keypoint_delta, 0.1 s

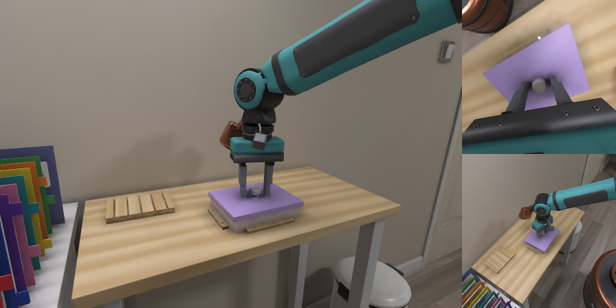R 58 239 557, 0 100 -1, -98 0 -19, 45. Camera 294, 0 27 96, 100 -1 0

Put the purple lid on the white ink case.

R500489500524501505475501495
